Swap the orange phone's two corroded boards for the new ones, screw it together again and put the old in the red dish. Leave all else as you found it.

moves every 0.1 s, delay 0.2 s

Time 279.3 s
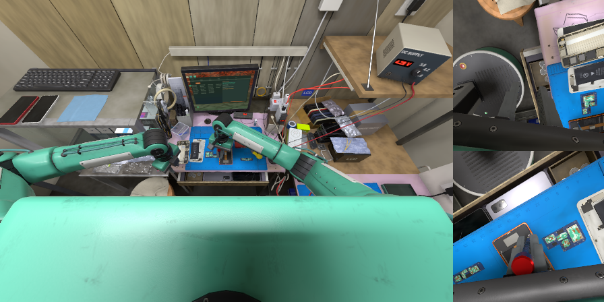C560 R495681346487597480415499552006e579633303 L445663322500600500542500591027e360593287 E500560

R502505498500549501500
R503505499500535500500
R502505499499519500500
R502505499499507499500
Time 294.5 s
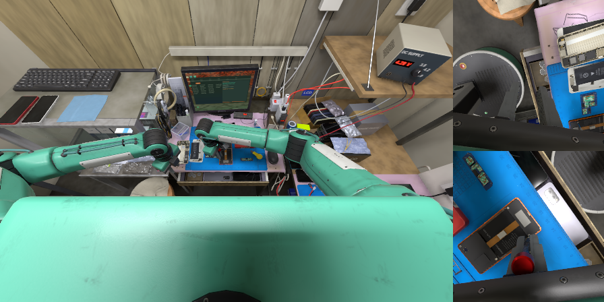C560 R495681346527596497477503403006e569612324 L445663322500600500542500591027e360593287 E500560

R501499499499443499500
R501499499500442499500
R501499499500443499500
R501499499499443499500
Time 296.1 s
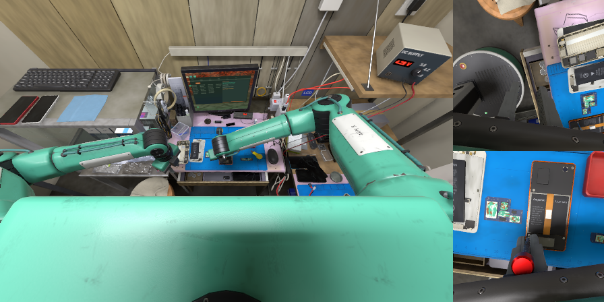C560 R495681346494596528596498529006e583588334 L445663322500600500542500591027e360593287 E500560

R500500500
R501501499
hold
hold
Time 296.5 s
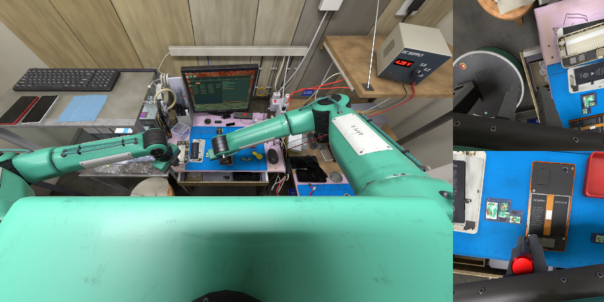C560 R495681346494596528596498528006e582588334 L445663322500600500542500591027e360593287 E500560

R501501499
R501502499500506500500
R502504499500517500500
R502505499500530501500
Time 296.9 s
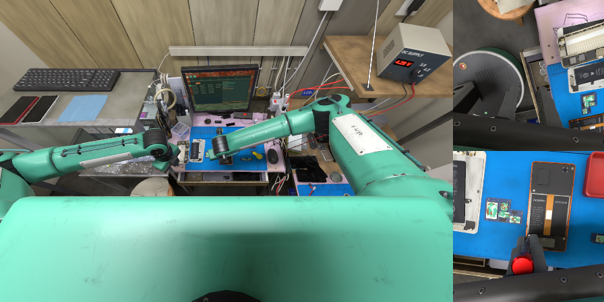C560 R495681346495596528597498525006e582589334 L445663322500600500542500591027e360593287 E500560

R502505499499544501500
R502505499499554501500e484531489
R502505499500557501500e483531487
R502505499500557502500e484529487
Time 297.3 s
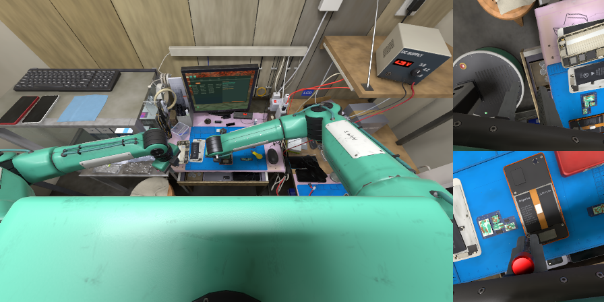C560 R495681347510596527595499468006e577597331 L445663322500600500542500591027e360593287 E500560

R502505499500558502500
R502505499501557502500
R502505499501557502500
R503505499501558502500
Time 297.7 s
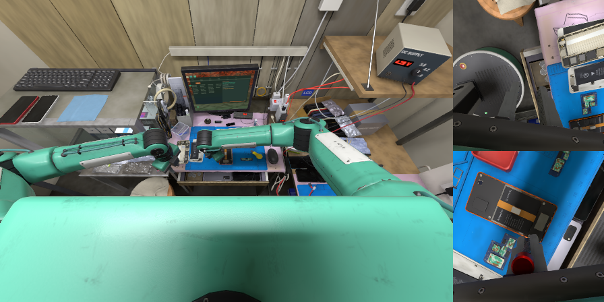C560 R495681346526596513540501409006e571607327 L445663322500600500542500591027e360593288 E500560

R503505499500557502500
R503505499500557502500e498522484
R503505498501557501500e501523483
R503505498501559501500e504522482
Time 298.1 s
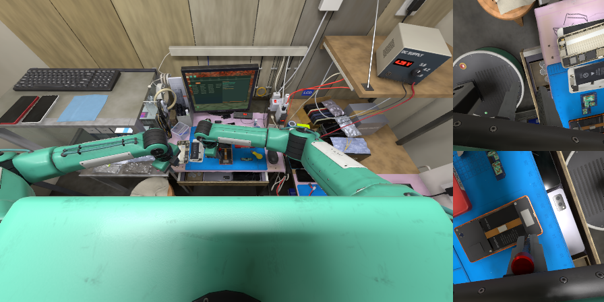C560 R495681346525596491460502408006e569615321 L445663322500600500542500591027e360593287 E500560

R502505498501558501500e507521482
R502505498500558501500e510521480
R502505498500557501500e511522478
R502505498500557501500e513523475
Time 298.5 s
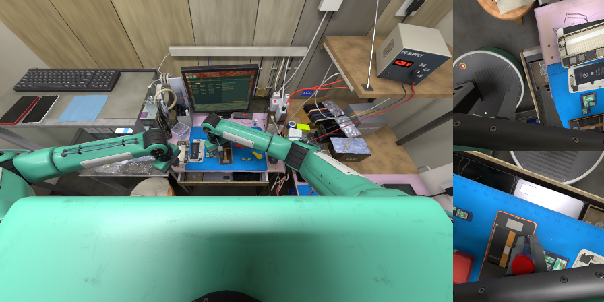C560 R495682346509597477405501468006e572624314 L445663322500600500542500591027e360593287 E500560

R502505498500558501500e513524473
R502505498500552501500e511522473
R502505498500541500500e507518477
R502505498499528500500
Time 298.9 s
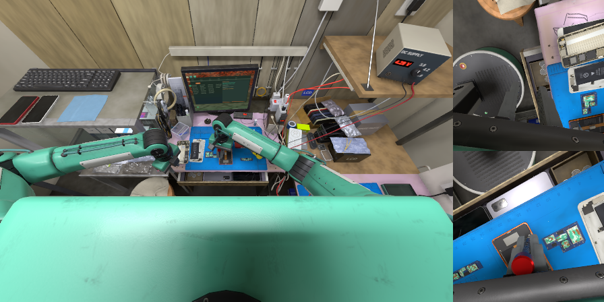C560 R495682346488597479411499546006e577633304 L445663322500600500542500591027e360593287 E500560

R502505499499514500500
hold
R502505498500501499500
hold
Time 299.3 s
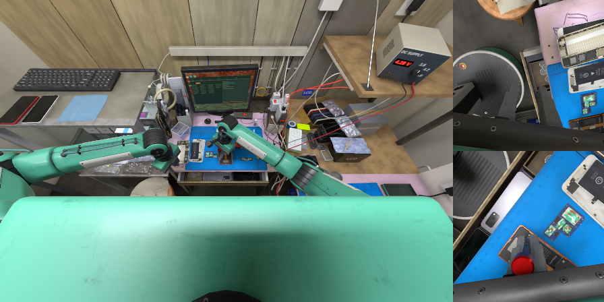C560 R495681346483597482425499566006e578636300 L445663322500600500542500591027e360593288 E500560

hold
R501502499
R501498499
R501495499
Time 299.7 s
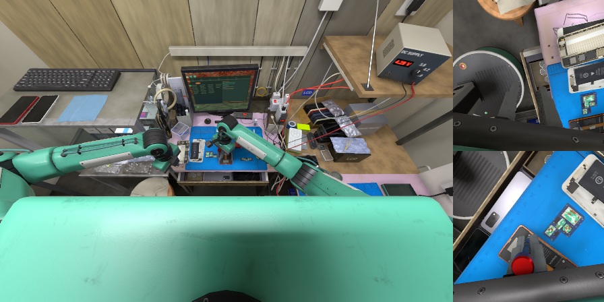C560 R495681346483597483425499566006e578636300 L445663322500600500542500591027e360593287 E500560

R501492499500499500500
R501493500500490501500
R502496501500477502500
R501497503500461502500
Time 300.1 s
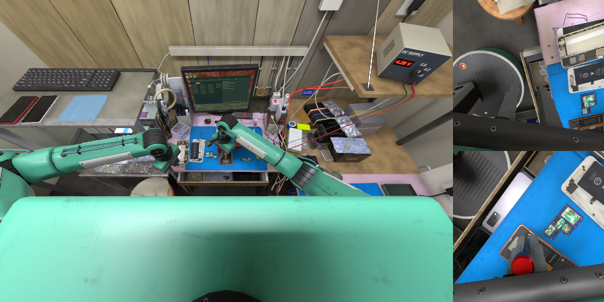C560 R495679346484597482422499562006e579635301 L445662322500600500542500591027e360593287 E500560

R501497504501449500500
R500496506501444499500
R500496508501443499500e482475526
R501495509501443499500e482476523
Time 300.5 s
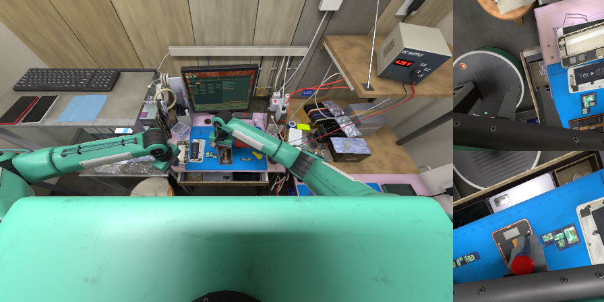C560 R495678348498597476400498499006e575625312 L445663322500600500542500591027e360593287 E500560

R501495510502444499500e485476521
R501496511502444499500e488476519
R500497511501444499500e491478516
R501498512501443499500e494479515
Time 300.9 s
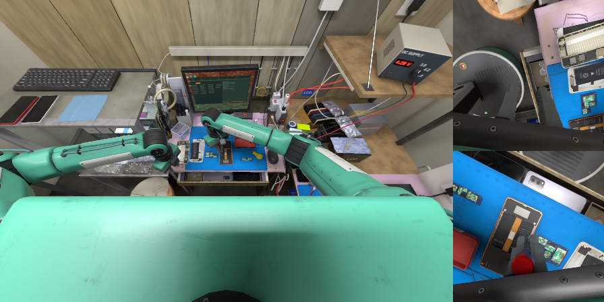C560 R495677353518597484433500426006e569616321 L445663322500600500542500591027e360593287 E500560

R501499512501443499500e499480513
R501500511502443499500e503481512
R500501511502443499500e507482510
R501502511501443499500
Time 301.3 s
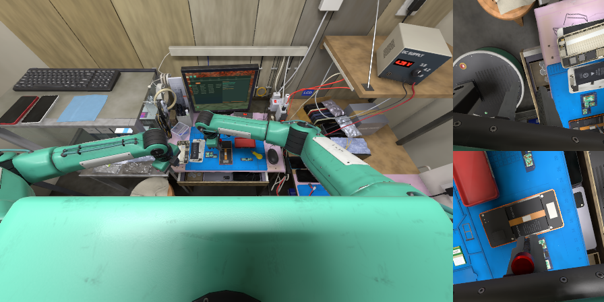C560 R495677358525597505510502401006e569607327 L445663322500600500542500591027e360593287 E500560

R501503510501443499500
R500503509501444499500
R500503508501444499500
R501502507501444499500
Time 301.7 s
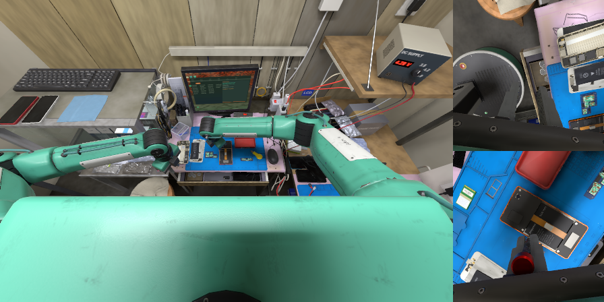C560 R495679363514596524581502441006e574599330 L445663322500600500542500591027e360593287 E500560

R502502505501443499500
R501501503501444499500
R500500501501446499500
R501499500501456499500
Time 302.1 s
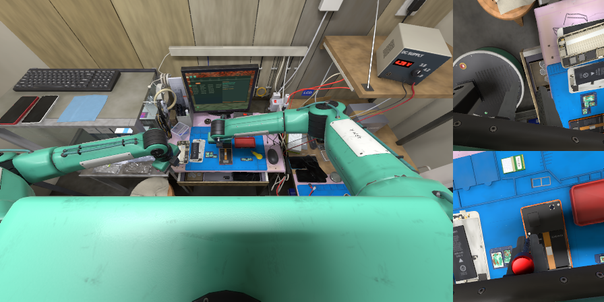C560 R495680365493596528598501520006e583591333 L445663322500600500542500591027e360593287 E500560

R501499500501467499500
R501499499501482500500
R501498499500494500500
R501499499
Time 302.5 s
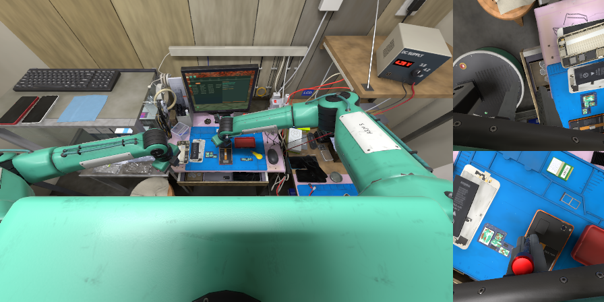C560 R495680366481596523577500564006e586585334 L445663322500600500542500591027e360593287 E500560

hold
hold
R501501499
R501503499
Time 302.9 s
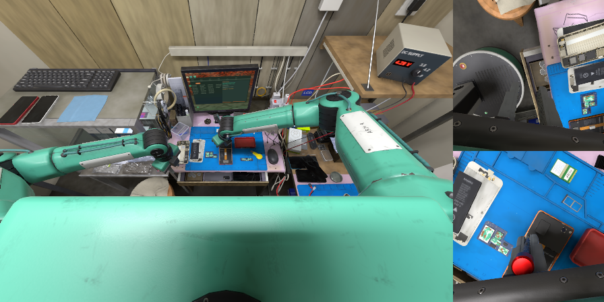C560 R495680366481596522576500565006e586585334 L445663322500600500542500591027e360593287 E500560

R501504499
R501503499
hold
hold
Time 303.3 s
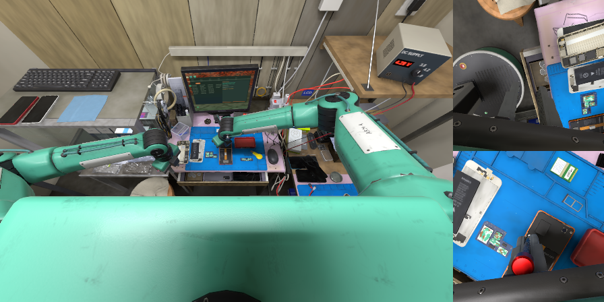C560 R495682366481596522576500565006e586586334 L445663322500600500542500591027e360593287 E500560

R501501499500501500500
hold
hold
R502503499500512500500
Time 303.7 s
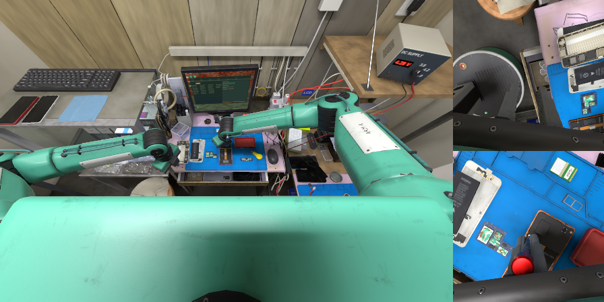C560 R495682366482596523577500564006e586586334 L445663322500600500542500591027e360593287 E500560

R502505498499527501500
R502505498499542501500
R502505499498554501500
R502505499498559501500e478527493
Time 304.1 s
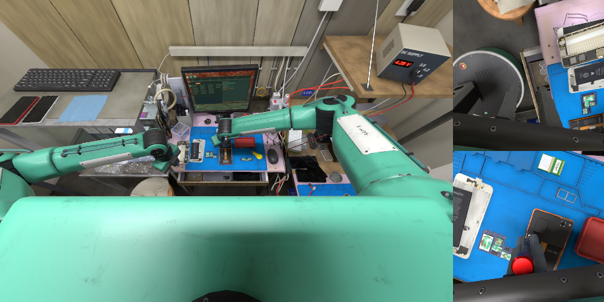C560 R495682366489596528594501534006e584590333 L445663322500600500542500591027e360593287 E500560

R502505499498560501500e476529491
R502505499498560502500e475526491
R502505499499561502500
R502505499499561502500
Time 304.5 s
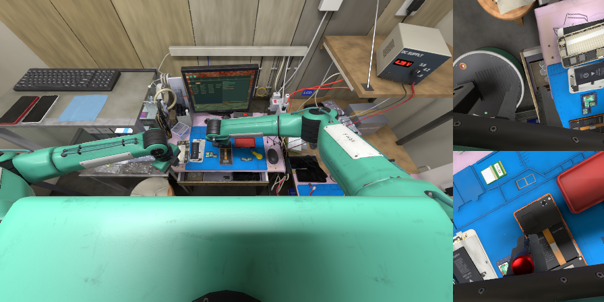C560 R495681366512596525587502451006e575600331 L445663322500600500542500591027e360593287 E500560

R502505499499560502500
R502505499498561502500
R502505499499561502500
R503505499499560501500
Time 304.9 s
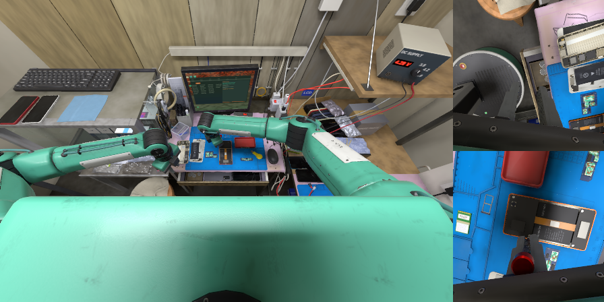C560 R495681366525597506517502402006e565606328 L445663322500600500542500591027e360593288 E500560

R503505499499560501500e491517489
R503505499499560502500
R503505498499561501500
R502505498499561501500
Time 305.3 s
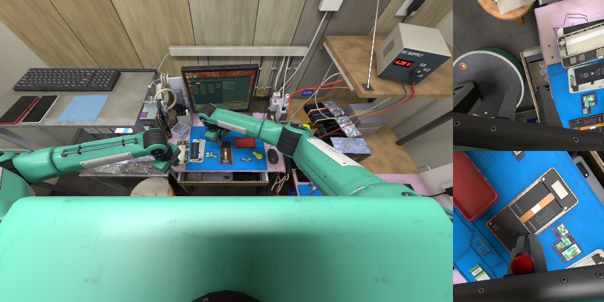C560 R495681366518597485436500423006e562612324 L445662322500600500542500591027e360593288 E500560

R502505498499560501500
R502505498499561501500e515522483
R502505498499561501500e516524479
R502505498499561501500e517525477
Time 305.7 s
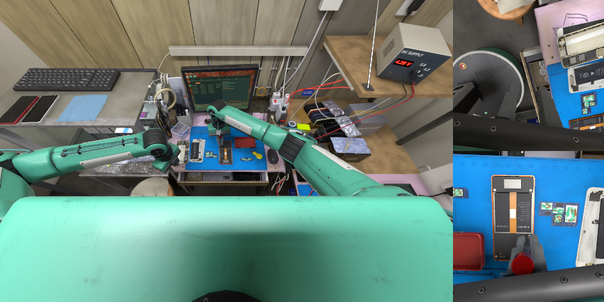C560 R495681366498597476400498500006e567619319 L445662322500600500542500591027e360593287 E500560

R502505498498560501500e516525475
R502505499498561501500e514527472
R502505499498559501500e510526470
R503505498498549501500
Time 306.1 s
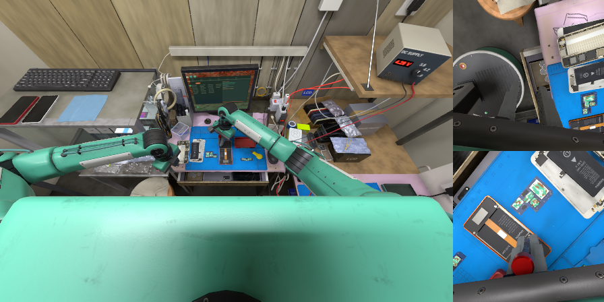C560 R495681366478596486436497577006e574629309 L445663322500600500542500591027e360593287 E500560

R502505498499536500500
R502505499499519500500
hold
R502505499499502499500
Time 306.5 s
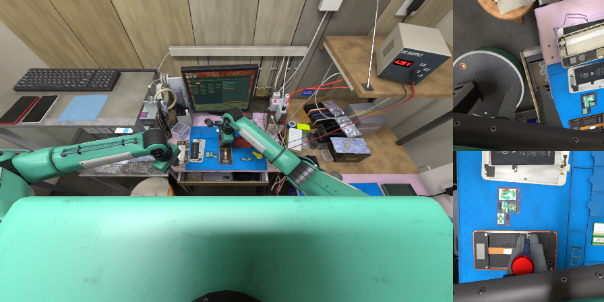C560 R495681366472596499484497599006e576636301 L445662322500600500542500591027e360593288 E500560

hold
hold
hold
hold
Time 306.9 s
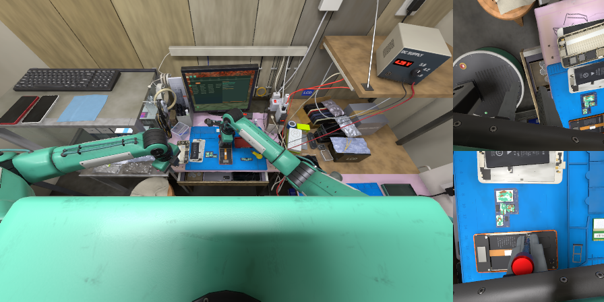C560 R495681366472596498485497599006e575636301 L445663322500600500542500591027e360593288 E500560

R502501498
R501498499500498499500
R501498499500489499500
R501497499501476499500
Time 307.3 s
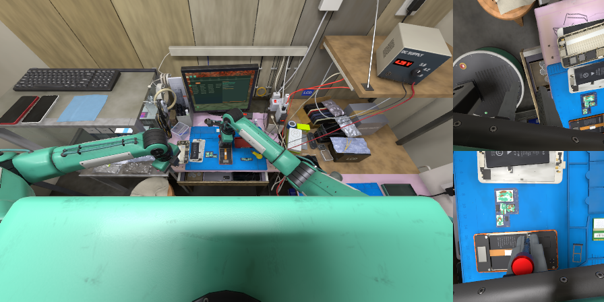C560 R495681366472596498484498599006e575635301 L445663322500600500542500591027e360593287 E500560

R501497499501461499500
R500498499501449499500
R500499499501444499500
R501499499501443499500e482477524
